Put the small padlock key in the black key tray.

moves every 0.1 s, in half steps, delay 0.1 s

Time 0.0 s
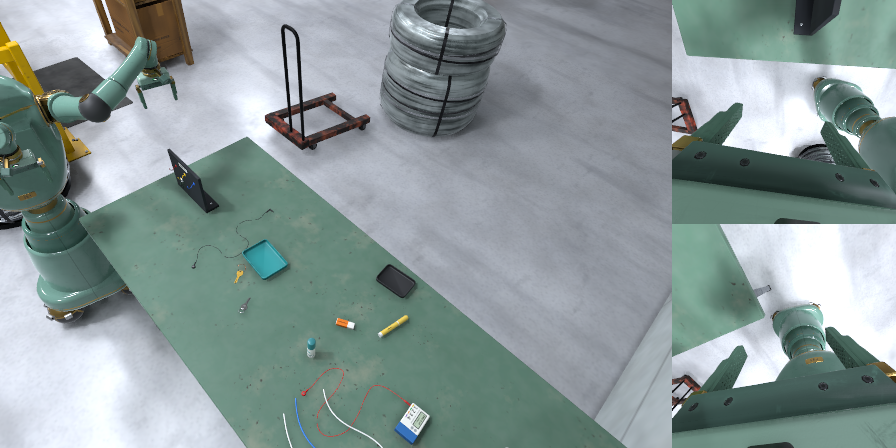C549 R254771510500600500417500444110e198717466 L340753615500600500417500444110e313714550

hold
B500501500
B499504499
L499500502 B498509498
R501500503 L501500503 B497514497
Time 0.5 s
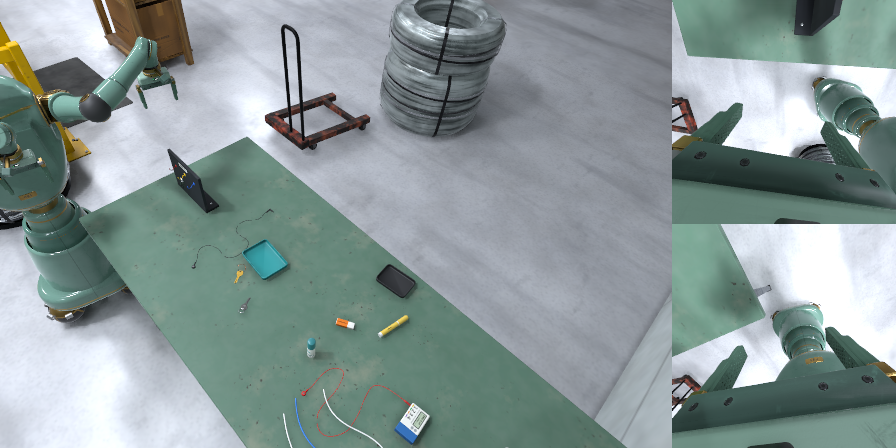C549 R255771511500600500417500445110e198717466 L340753616500600500417500444110e314714550

B496518496
B495522495
B494526495
R499498502 B493529494
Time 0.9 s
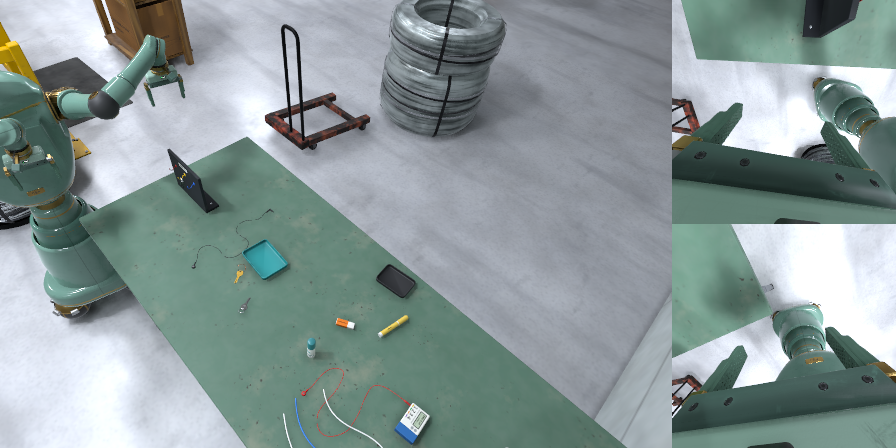C549 R260771517500600500416500446110e202717472 L347753620500600500416500445110e319714554

B492533493
B492537492
B492539491
B491541491
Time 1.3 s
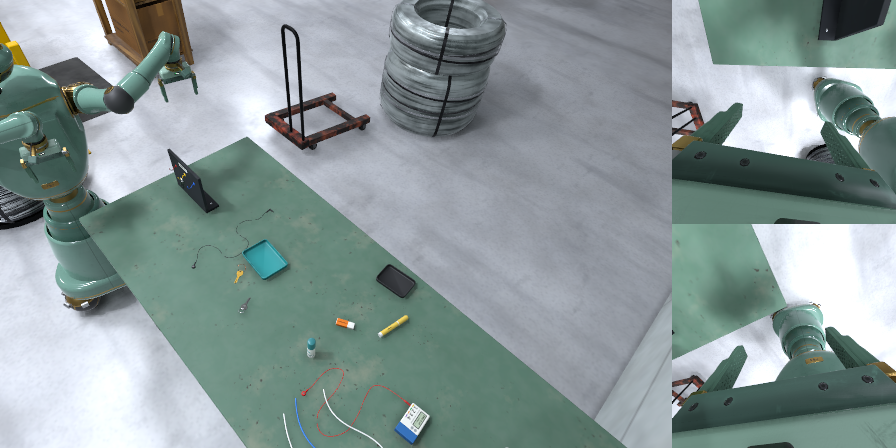C549 R270771527500600500415500448110e210717482 L359753628500600500415500447110e329714562

B490543491
B490545491
B490546490
B489547490
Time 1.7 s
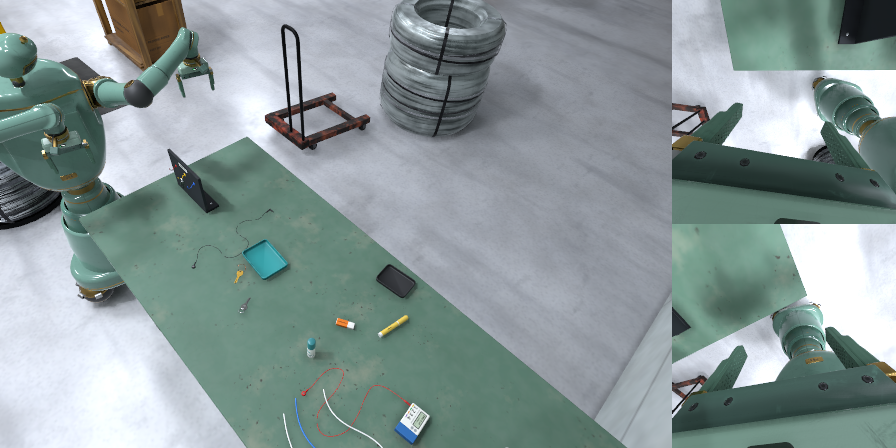C549 R282771539500600500413500450110e221717496 L374753638500600500414500450110e342714573

B489548490
B490547490
B490546490
B490545490
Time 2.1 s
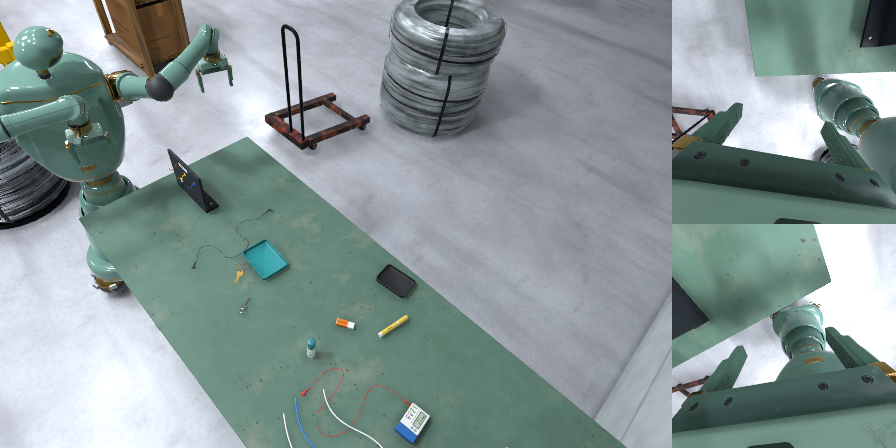C549 R296771551500600500412500453110e234717510 L391753648499600500412500453110e357714583

B490544490
B490542491
B491540492
B492538492
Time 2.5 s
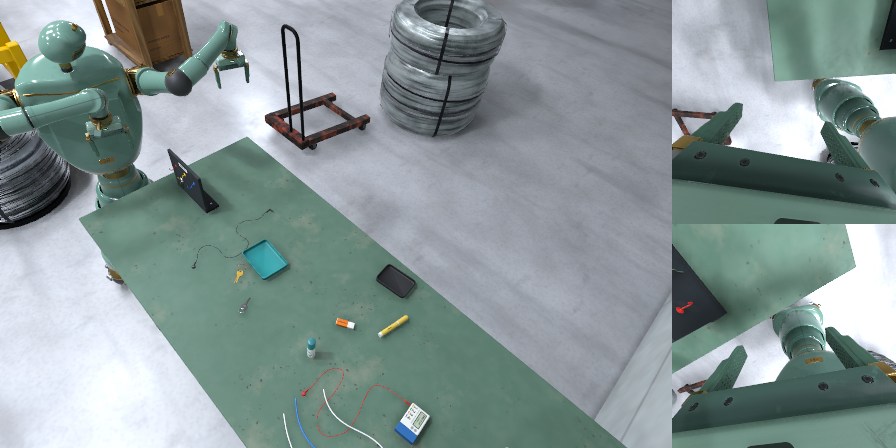C549 R309771563500600500411500455110e246717524 L407753656499600500411500455110e371714593

B492535493
B493531494
B494527494
B494524494
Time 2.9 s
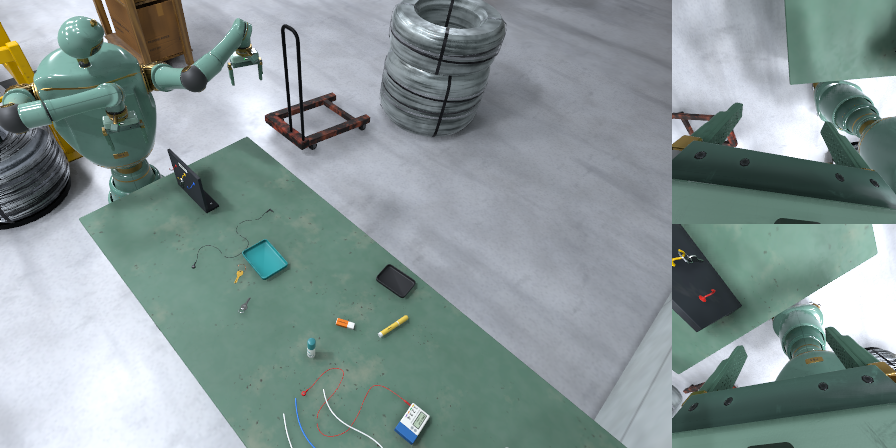C549 R319771571500600500410500457110e256717534 L419753662499600500410500457110e382714600

B495520496
B497515497
B498511498
B498506499
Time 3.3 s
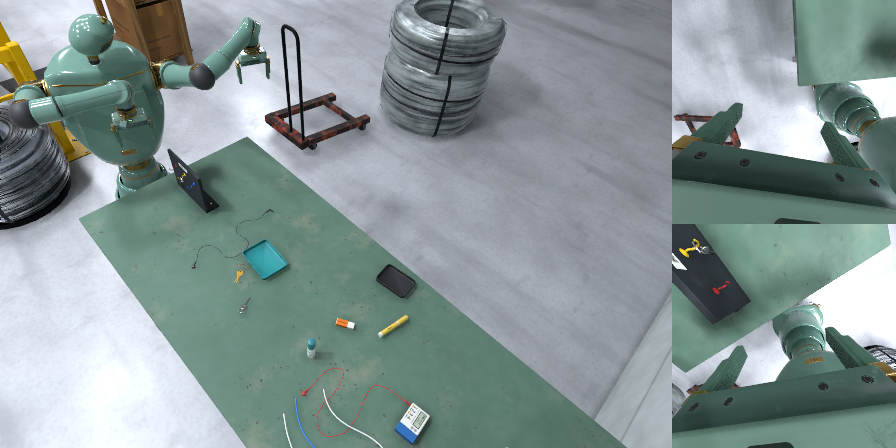C549 R325771575500600500409500458110e261717540 L426753665499600500409499458110e389714604

hold
hold
hold
hold
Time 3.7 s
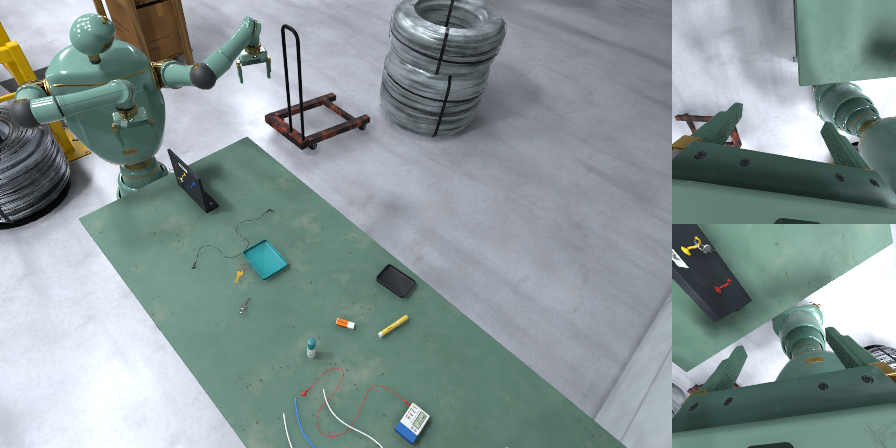C549 R325771576500600500409500458110e262717541 L426753666500600500409500458110e390714605

hold
hold
hold
R500500500500502500500
R503498502501506498500
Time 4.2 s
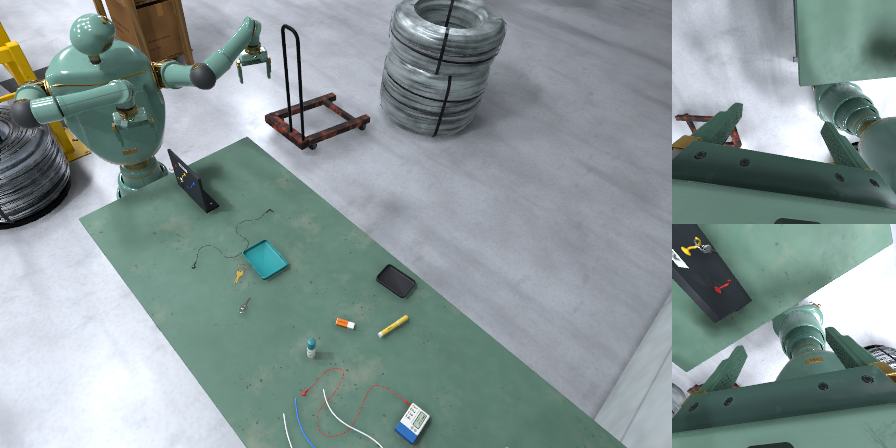C549 R325771576500600500409500458110e262717541 L426753666500600500409500458110e390714605

R508498502504512498500
R511496502506520497500
R515496502509530496500
R520494502513540494500
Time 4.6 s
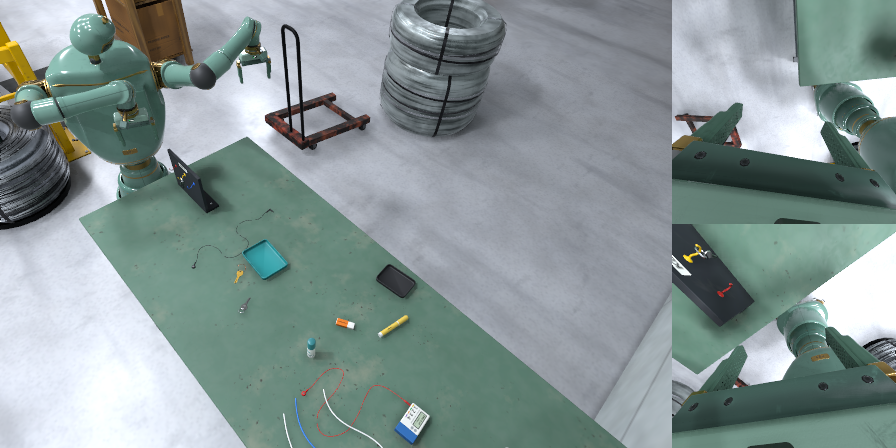C549 R327771576502600503406502467110e263718540 L426753666500600500409500458110e390714605

R524494502516546493500e503532490
R528494500519554495500e502536489
R531492499523562497500e503538490
R533492496526568499500e505542491
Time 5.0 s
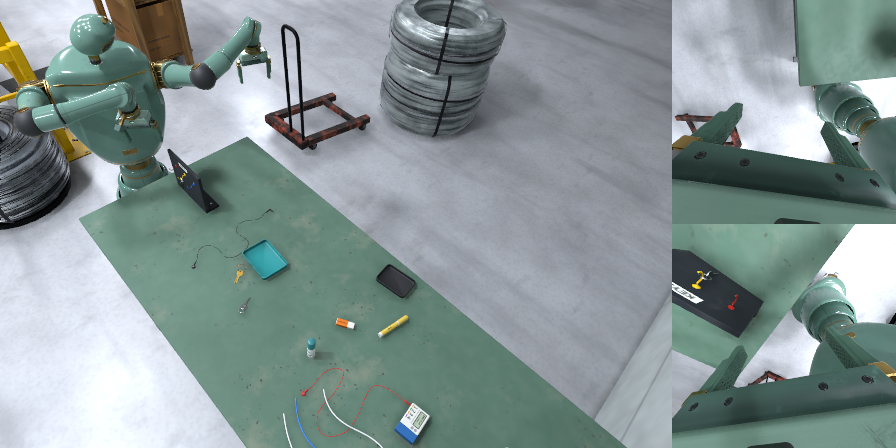C549 R332770576507599511400508497110e263724538 L426753666500600500409500458110e390714605

R533494491530572501500e503548490
R536492486534578506500
R535494483539584508500
R534498478541588512500
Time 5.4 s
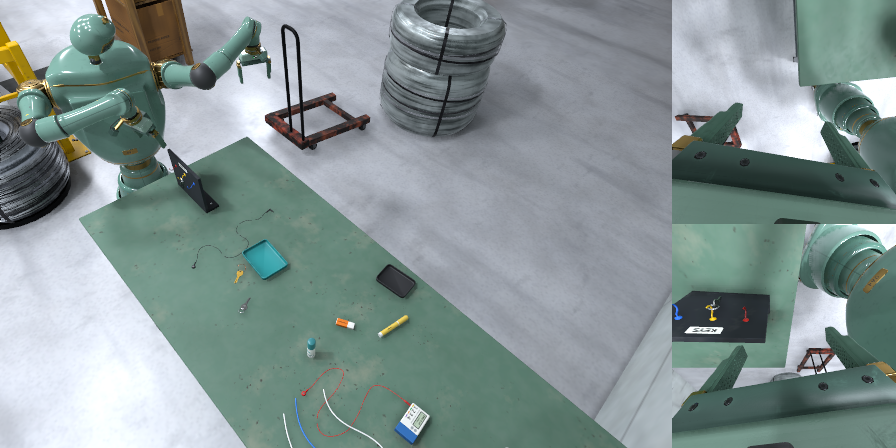C549 R339768575517595525413502550110e264734537 L426753666499600500409500458110e390714605

R532500472546590517500e500560496
R530504469550590522500e501564498
R527510465554590526500e496560500
R526514459556588532500e492558502
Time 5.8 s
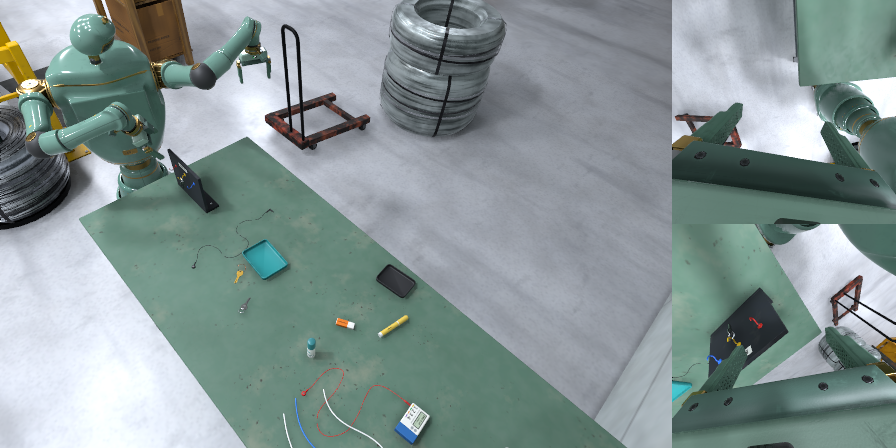C549 R347768568531585542473465590110e263746536 L426753666500600500409500458110e390714605

R522518457556586535500e495558504
R519524455560584537500
R514530455560580539500
R510536455559576541500
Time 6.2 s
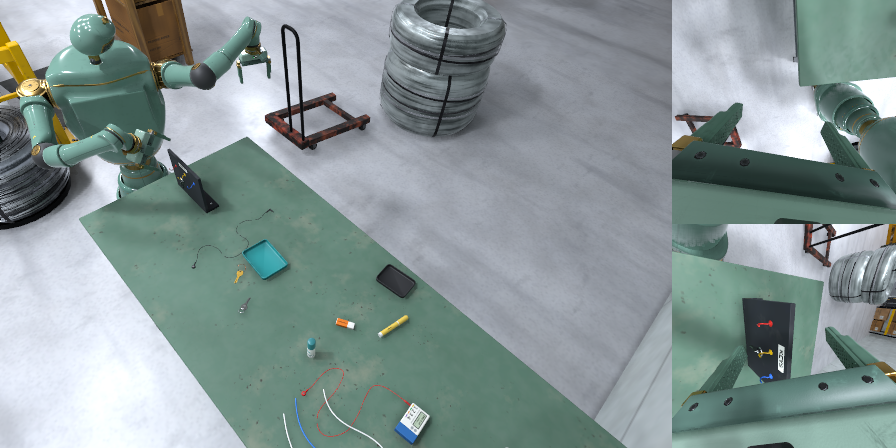C549 R352772558543573553541432561110e262759536 L426753666499600500409500458110e390714605

R507538456559572541500
R503542458558566540500e490552513
R499544462556560539500e491550516
R497544466554554538500e492542514
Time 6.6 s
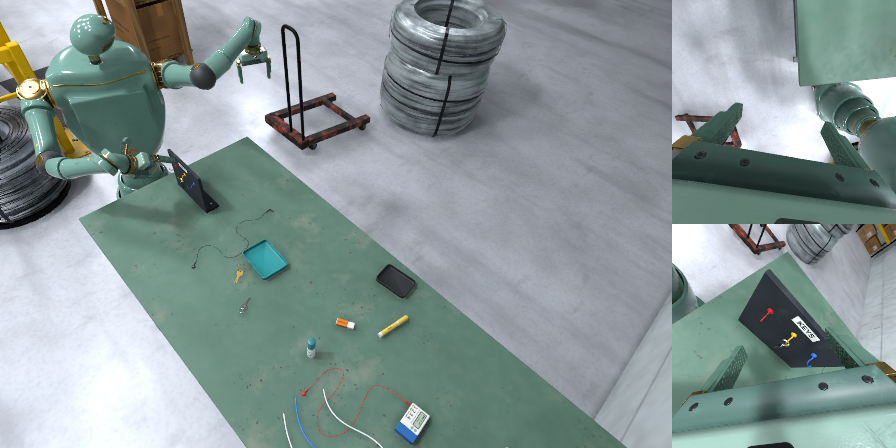C549 R354781548553562558578438494110e260770538 L426753666500600500409500458110e390714605

R495542469549548535500e491534511
R494540474544540532500e492532514
R494536478540534527500e494526510
R494532483533530523500e492522509
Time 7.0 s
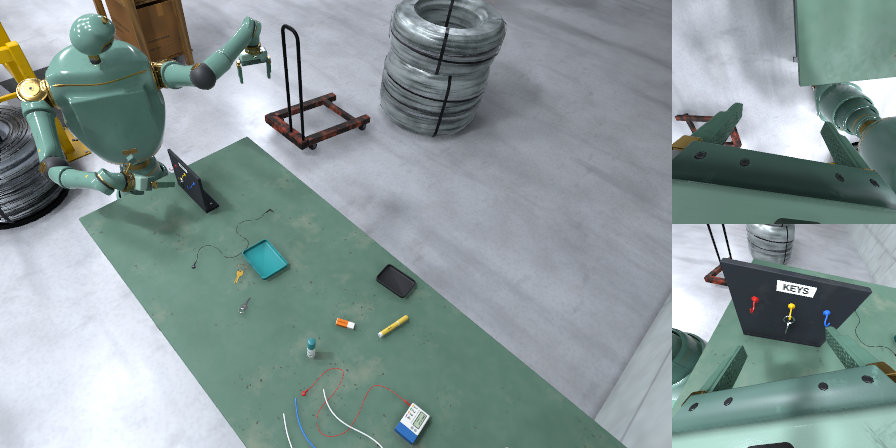C549 R353791541560554560579473445110e258778541 L426753666500600500409500458110e390714605

R494526487524524518500e493518508
R495520493518516513500e495514504
R497514494513510510500e498508503
hold
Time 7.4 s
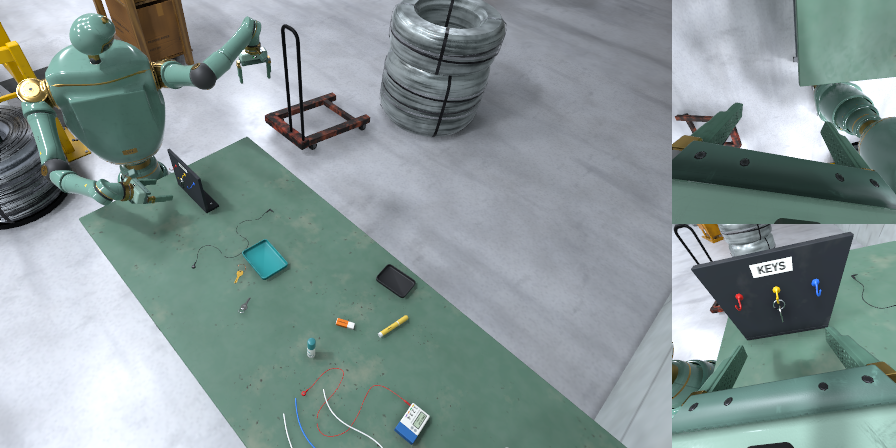C549 R352797538563550559570497428110e256782543 L426753666499600500409500458110e390714605

hold
R498498503500500500500
hold
hold
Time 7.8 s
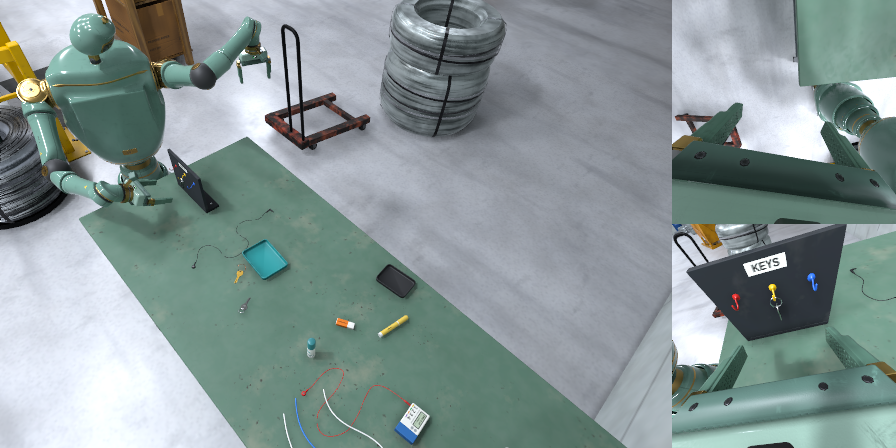C549 R351798538563550559568500427110e256782543 L426753666500600500409500458110e390714605

R507504508501500498460
R515508518502500497460
R526514531506500494460
R534520540507500492460
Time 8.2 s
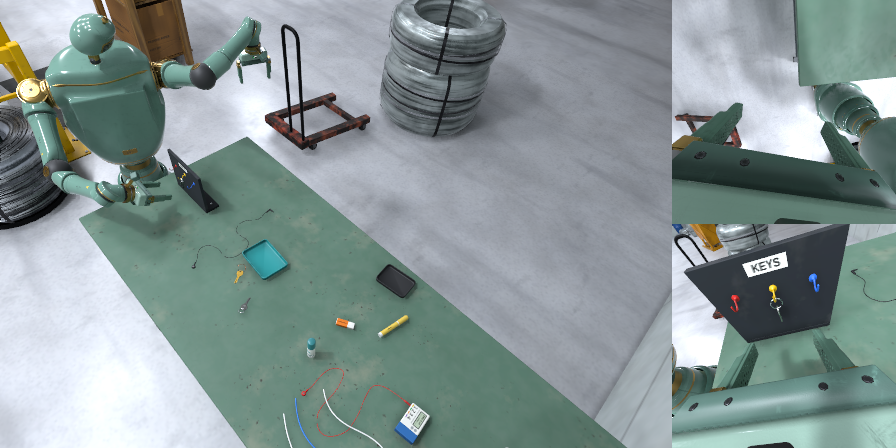C549 R353799540564549560568500427070e257784545 L426753666500600500409500458110e390714605

R538518542506500494474
R536514541503500495500
R529508533502500497500
R523502525
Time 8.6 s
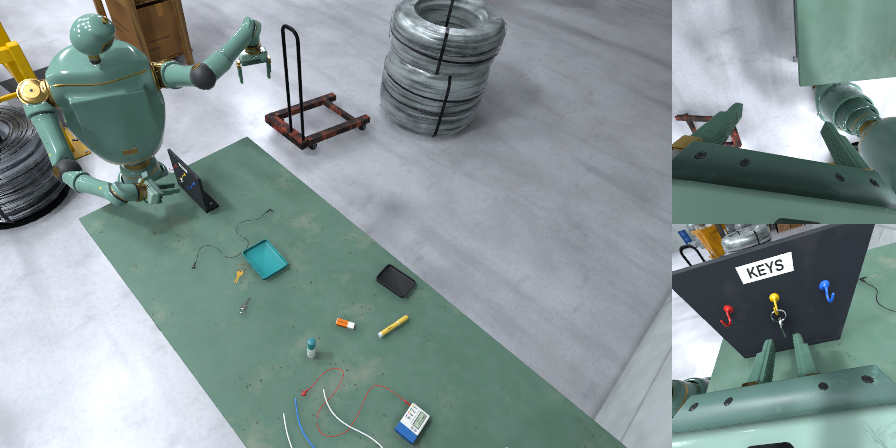C549 R360802547566543562568500427027e262787550 L426753666500600500409500458110e390714605

R518498517
R513498514
R507498508
hold
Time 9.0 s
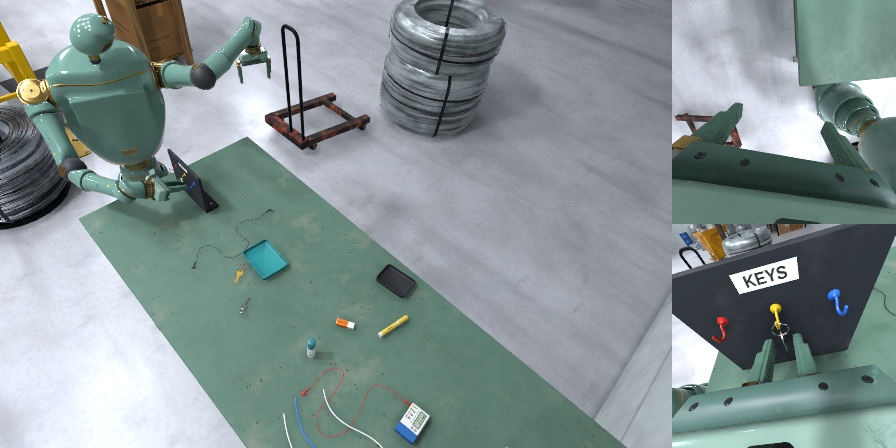C549 R366803553566542562568500427027e266787552 L426753666500600500409500458110e390714605

hold
R500500500500500500474
hold
hold
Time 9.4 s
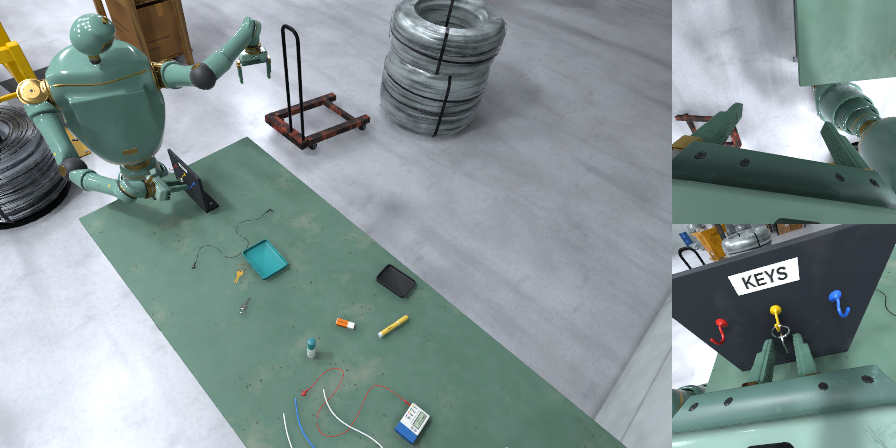C549 R366803553566543562568500427012e266787552 L426753666500600500409500458110e390714605

hold
hold
hold
R491496495495500504500
R485494487490500510500
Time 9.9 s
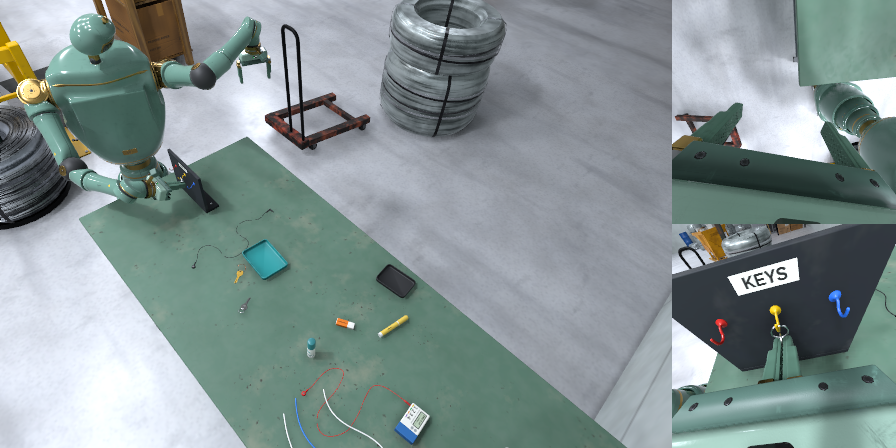C549 R366803553566543562568500427001e266787552 L426753666500600500409500458110e390714605

R482490483485500514500
R481486485482500520500
R484478488480500523500
R487474490477500524500
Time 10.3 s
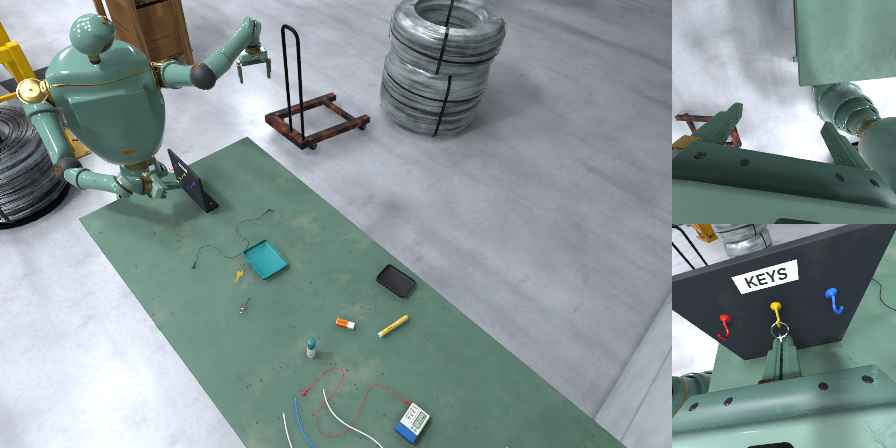C549 R363802550562553558568500427001e264783548 L426753666500600500409500458110e390714605

R491470492476500526500
R493464496475500527500
R494458499476500526500
R495450497476500526500
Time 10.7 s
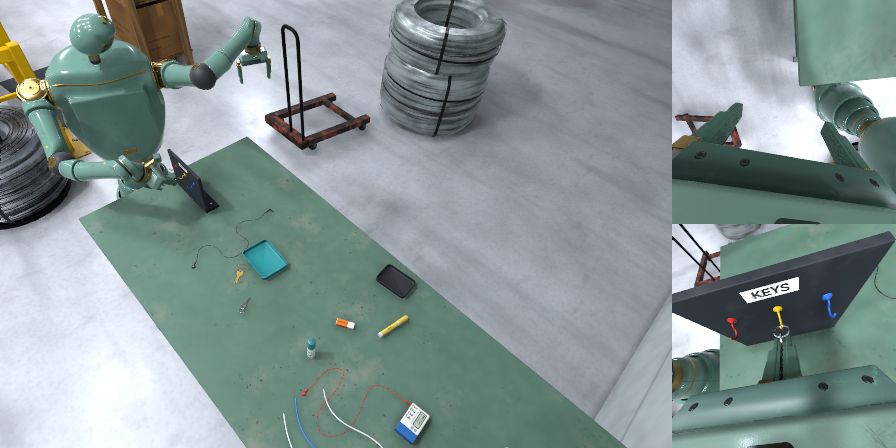C549 R360796548550573546568500427001e267771543 L426753666500600500409500458110e390714605

R492432493476498526500
R489418491476498526500
R488412493478500522500
R490414494483500518500e525414517
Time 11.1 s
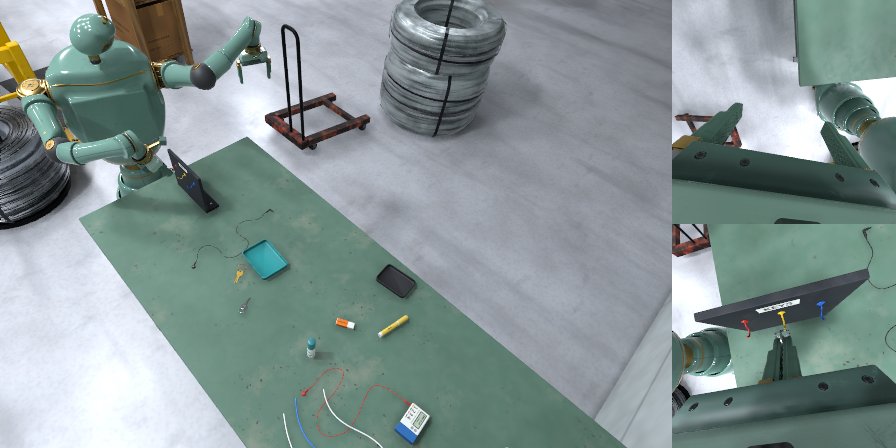C549 R359783546534588532568500427001e273752542 L426753666500600500409500458110e390714605

R491434495489500512500
R495460497494500506500
R497482498
R499494502499498502500
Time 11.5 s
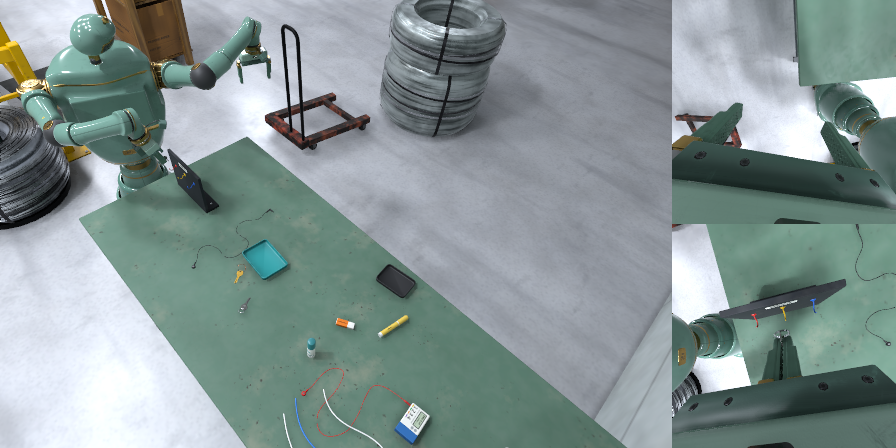C549 R357766545523595521568500427001e277737544 L426753666500600500409500458110e390714605

hold
hold
R498500499
B499501499
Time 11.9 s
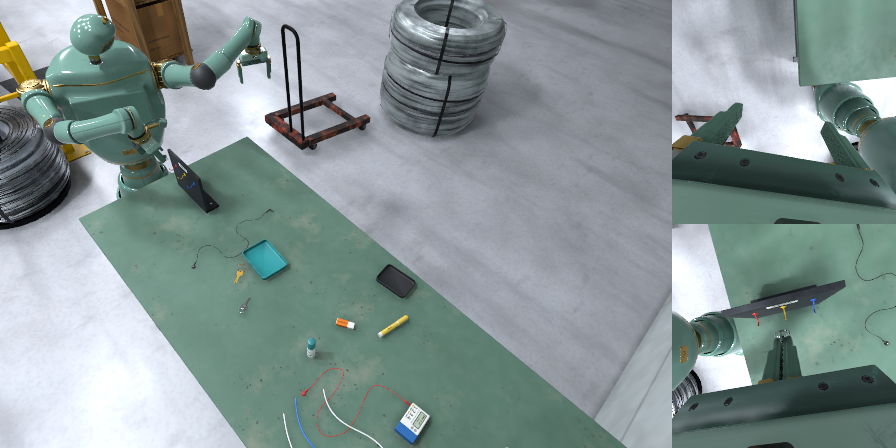C549 R357766545522595521569500427001e277736545 L426753666499600500409500458110e390714605

B498503498
B497506497
B495508495
B494510494
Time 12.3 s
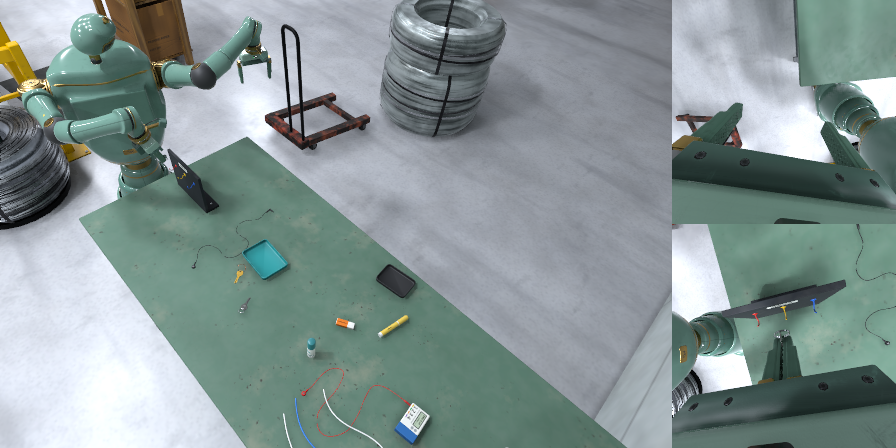C549 R357766545522595521568500427001e277737546 L427753666500600500409500459110e391714606

B493512492
B491514491
B490517490
B489519488
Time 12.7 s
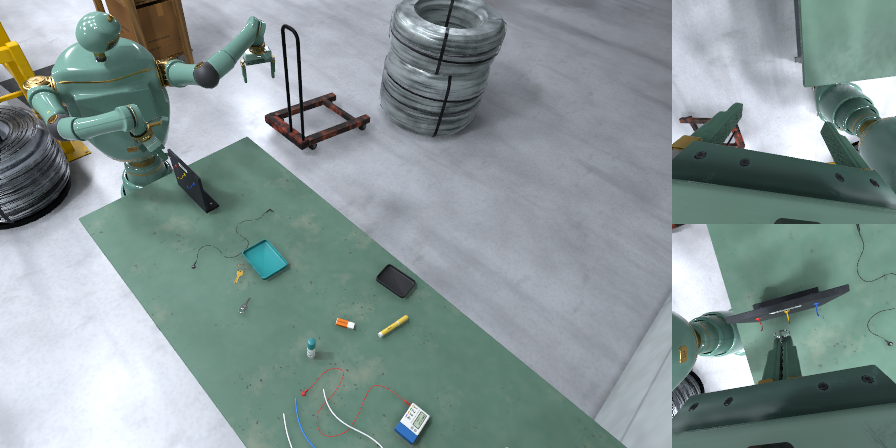C549 R358766548523595521566500425001e279737551 L431753668500600500408500461110e393714608

B487521487
B486523486
B485524484
B484526483
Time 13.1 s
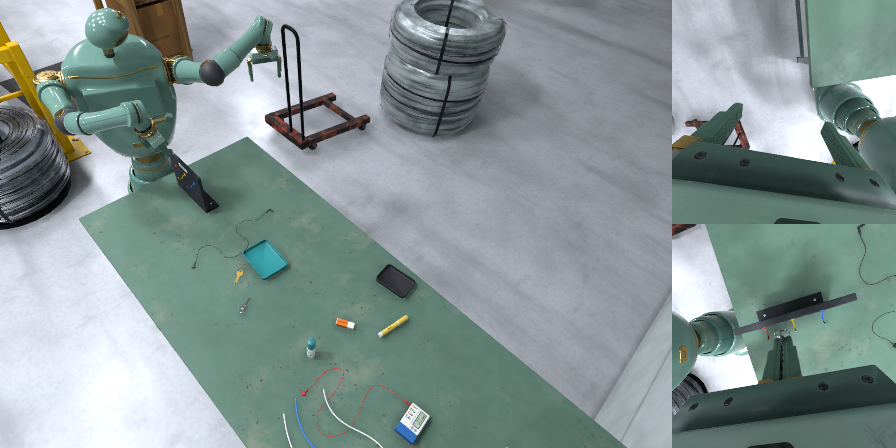C549 R360766554524595520563500423001e281737560 L438753670500600500407500464110e398714612

B483528482
B482530481
B481532480
B481533479
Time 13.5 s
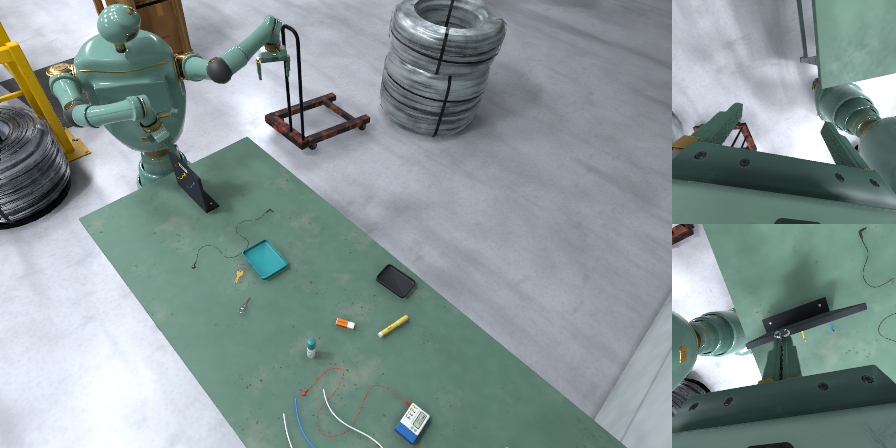C549 R363766561525595518559500419001e284737572 L447753673500600500405500470110e404714618

B480534479
B479536478
B478537477
B477538476
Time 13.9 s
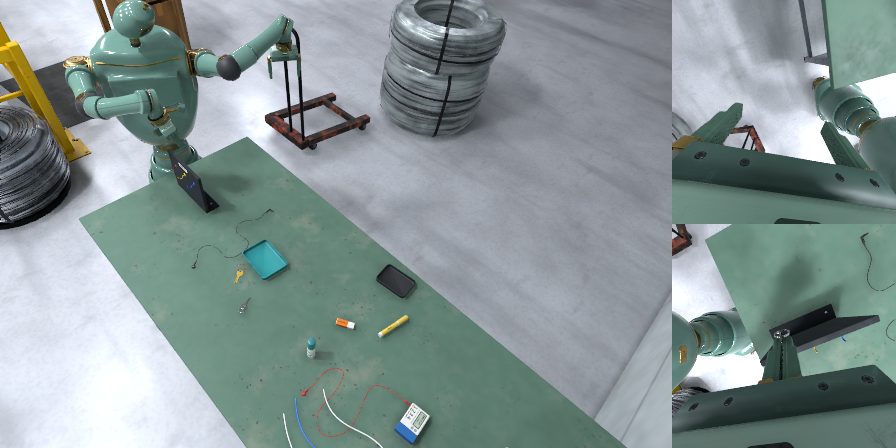C549 R367766569526595517554500416001e290737585 L457753676500600500403500475110e412714623

B477539475
B477540475
B476540475
B476541474
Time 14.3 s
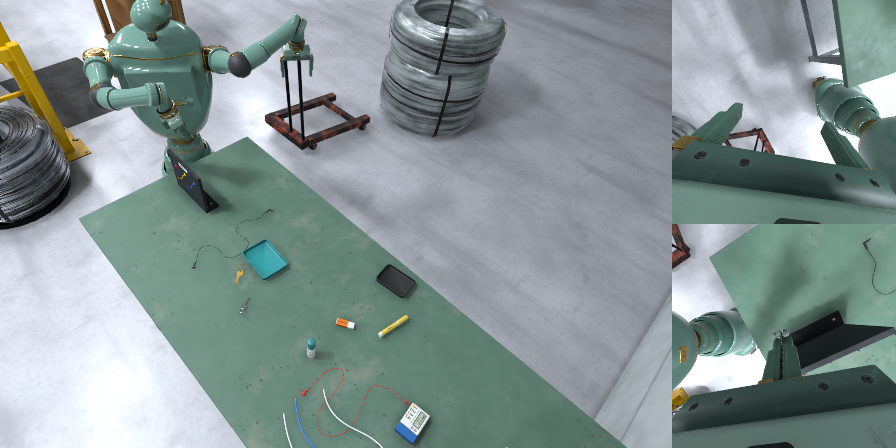C549 R373766580527595515547500412001e296737601 L472753678500600500401500483110e421714629

B476541474
B475542474
B475542474
B475542474
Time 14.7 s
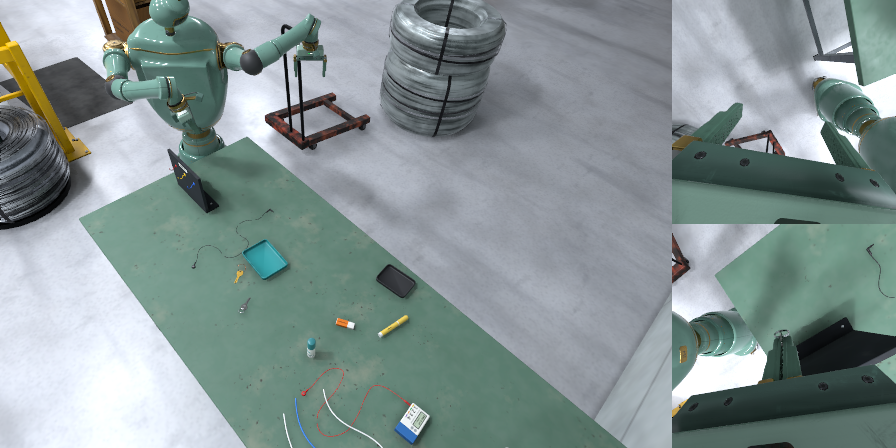C549 R380766589528595512540500408001e305737617 L486753680500600500400500491110e432714635

B475542474
B475542473
B476541474
B476541475
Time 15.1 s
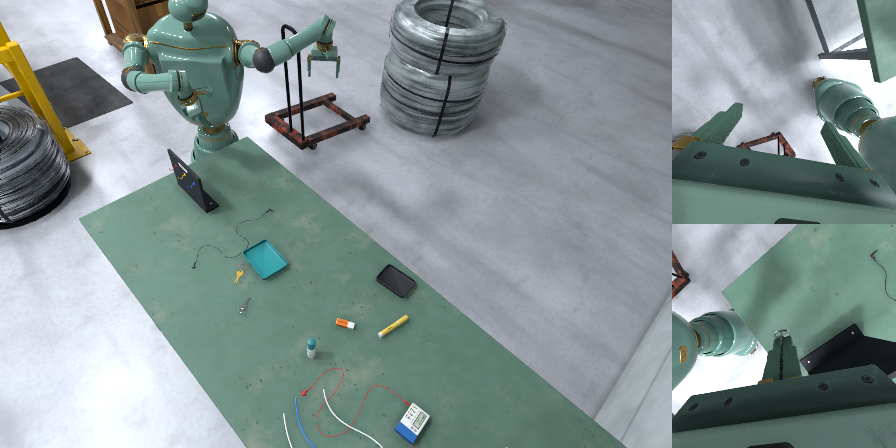C549 R388766599529595510532500405001e315737632 L501753680500600500400500500110e443714640

B476541475
B477540475
B477539475
B477538476
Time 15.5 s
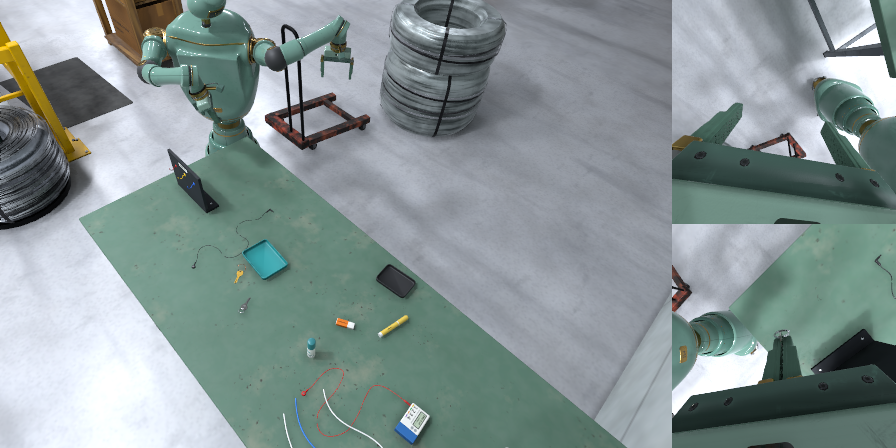C549 R396766607530595508525500403001e326737645 L515753679500600500400500507110e454714644

B478537477
B479536477
R500500500 B480535478
B480533479
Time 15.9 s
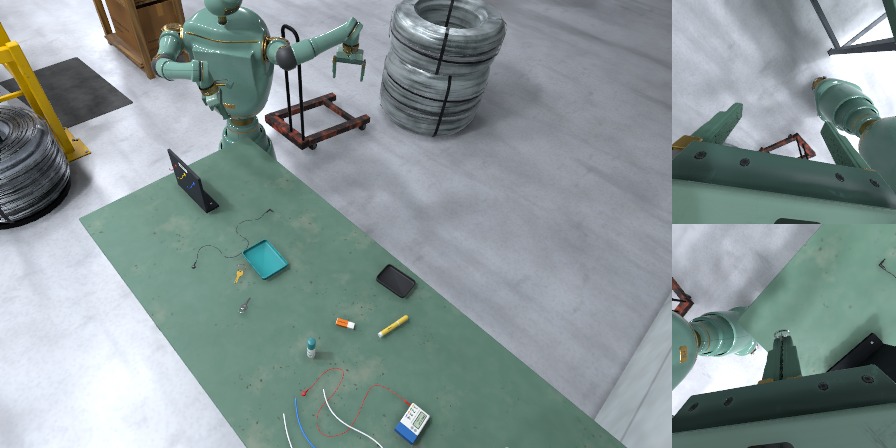C549 R403766613530595506519500402001e337737657 L527753678500600500401500514110e465714646

B481531480
B482530481
B483528483
B484526484
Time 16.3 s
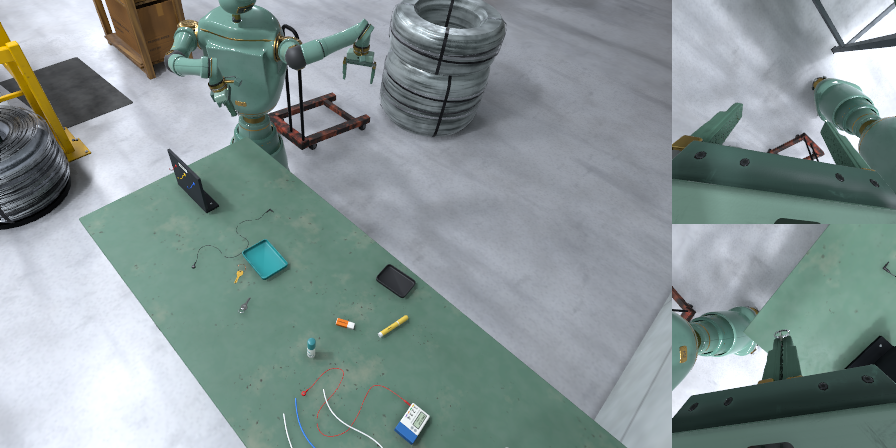C549 R411766619530595504511500401001e347737667 L539753675500600500402500521110e474714648

B485525484
B486523485
B488521487
B489519488
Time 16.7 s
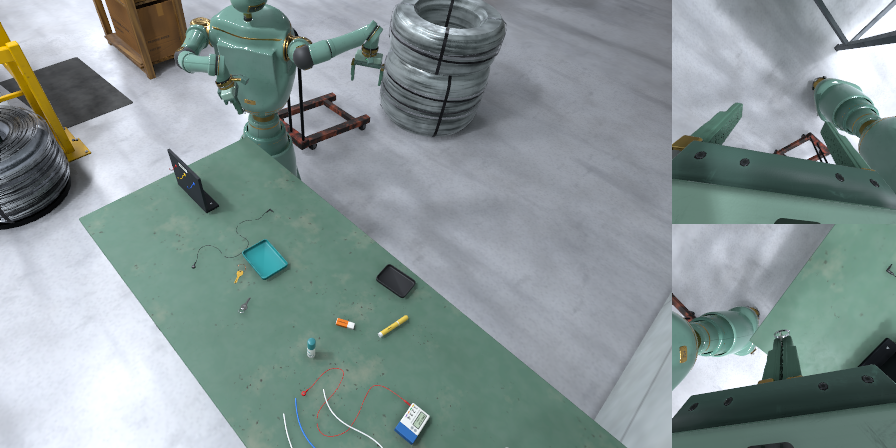C549 R417766623530595502507500400001e355737674 L547753673500600500403500525110e481714649

B490517489
B491515491
B492512492
B493510494
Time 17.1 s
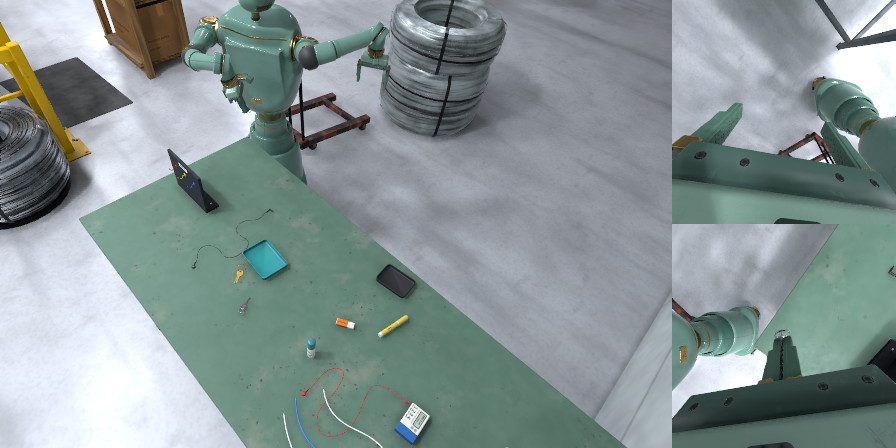C549 R421766626531595501503500400001e361737679 L553753671500600500404500529110e486714649

B495508495
B497506496
B498504498
hold
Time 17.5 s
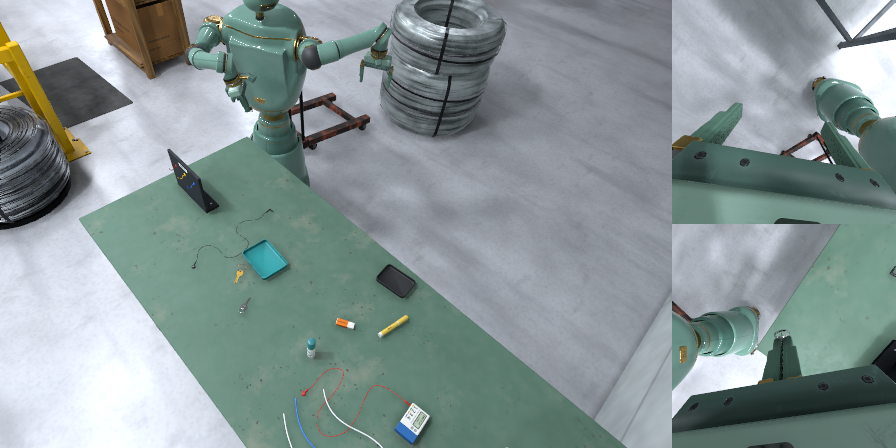C549 R423766627531595501502500400001e364737681 L556753670500600500405500530110e488714649

B501502500
B502505500
B504508499
B506512499
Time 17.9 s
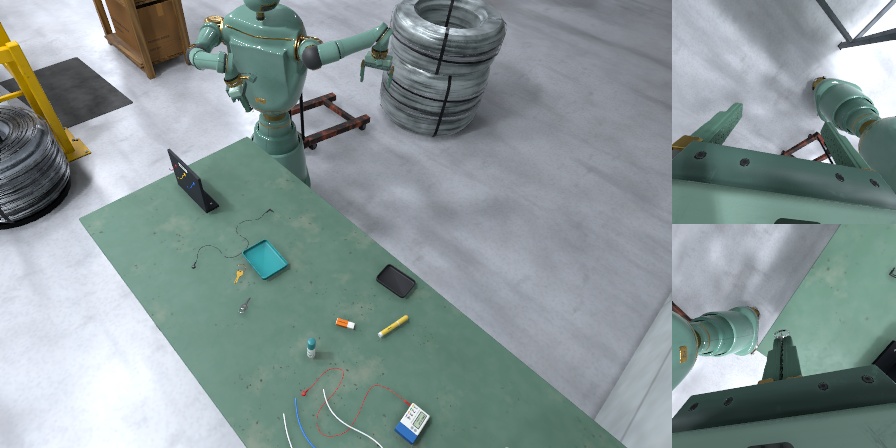C549 R424766627531595500502500400001e365737680 L557753669500600500405500530110e489714649

B507515499
B508518499
B510522499
B511525498
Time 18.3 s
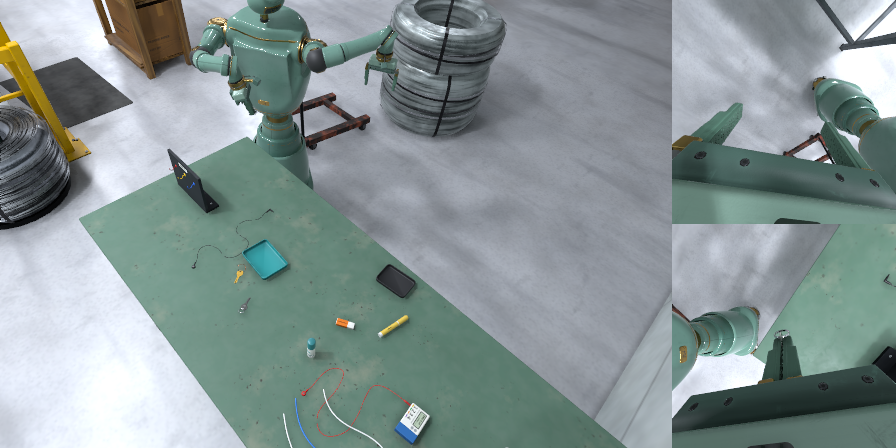C549 R429766622531595500501500400001e370737676 L562753664500600500405500531110e494714644

B513528498
B514532498
B515535498
B517537498
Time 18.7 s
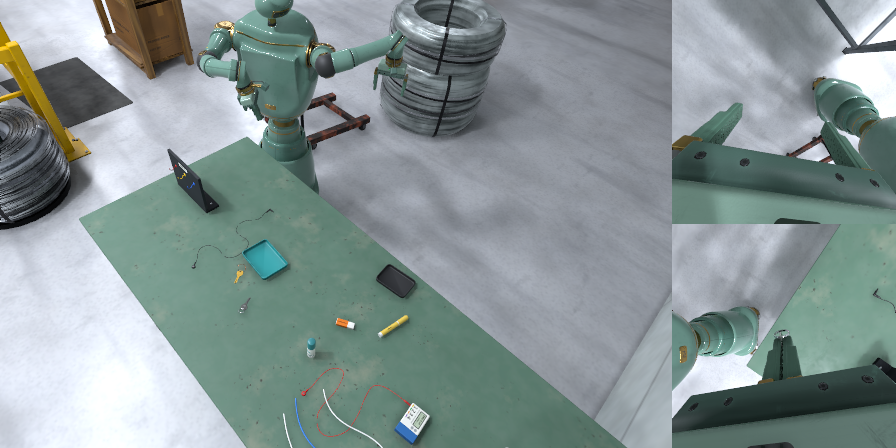C549 R438766613531595500501500400001e380737667 L571753654500600500405500531110e504714634

B518540498
B519542497
B520544497
B521547498
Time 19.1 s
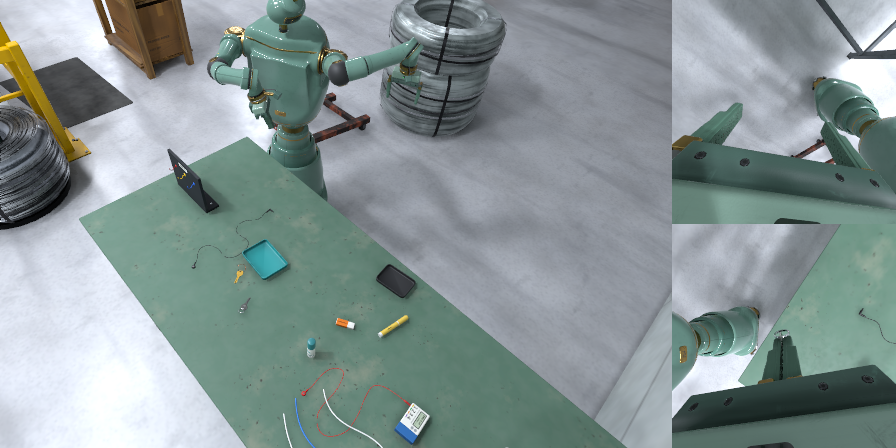C549 R451766600531595500500500400001e393737655 L585753640500600500405500532110e517714621

B522549497
B523551497
B524553497
B525554496
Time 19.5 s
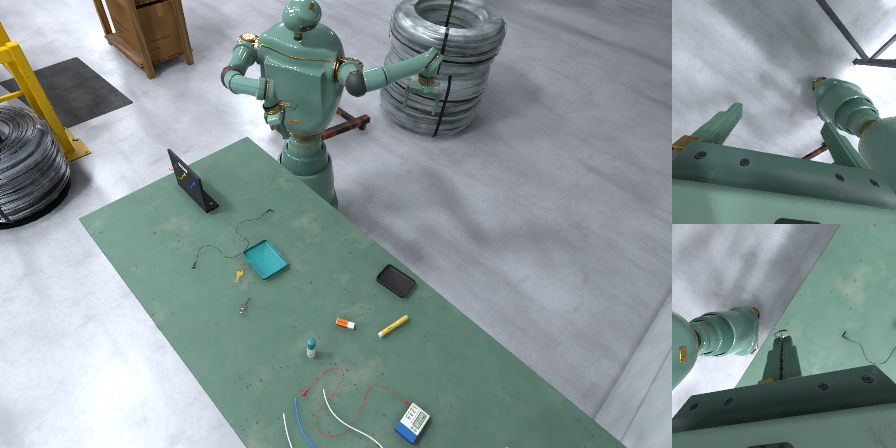C549 R467766584531595500499500400001e410737639 L601753623500600500405500533110e533714604

B525555496
B526557497
B527558497
B527559496
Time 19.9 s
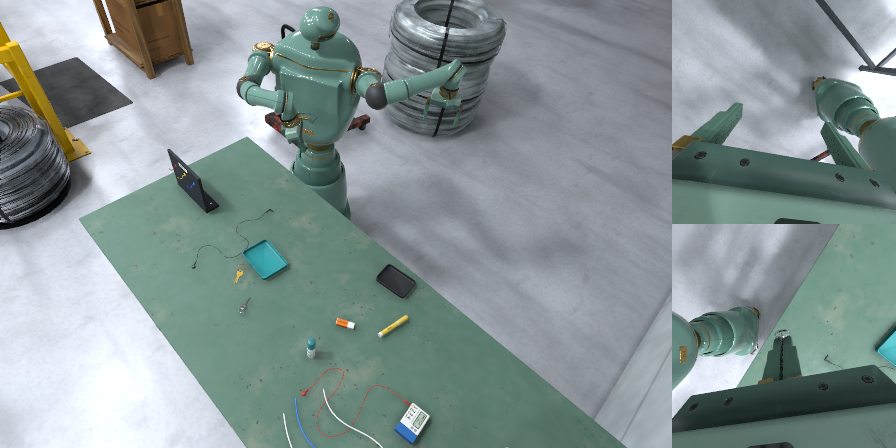C549 R485766565531595499498500400001e429737621 L620753603500600500406500534110e552714585

B527560496
B527560496
B527560497
B527561497
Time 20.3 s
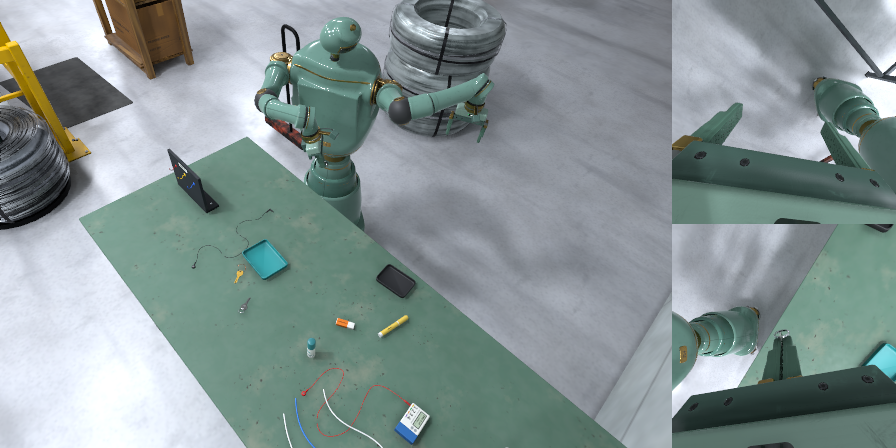C549 R502766547531595499497500400001e448737602 L637753584500600500406500535110e571714564

B527560496
B527559496
B527559496
B527559496
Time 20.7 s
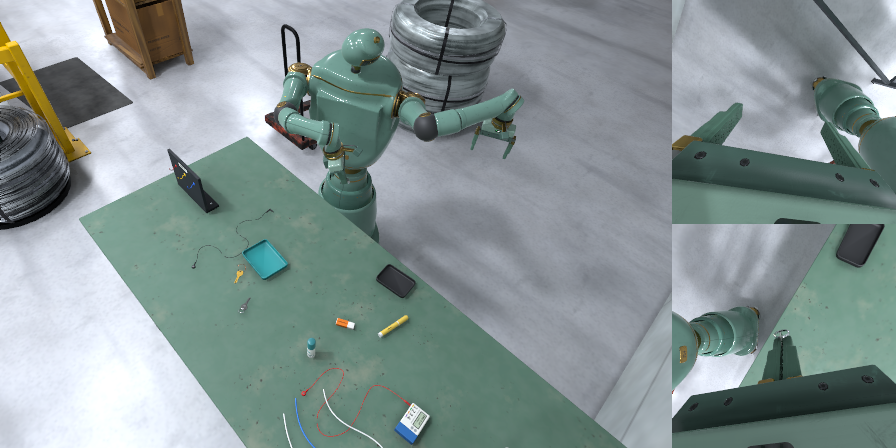C549 R522766527531595499496500400001e468737582 L657753562500600500407500536110e590714543

B526558497
B526557497
B525555497
B524554497
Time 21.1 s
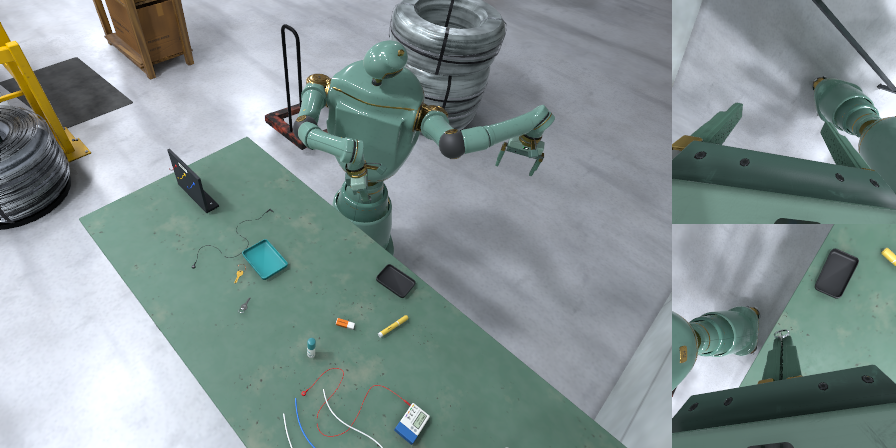C549 R542766504530595498495500400001e487737562 L678753538500600500407500537110e609714522

B524552496
B523550496
B522548497
B521546498
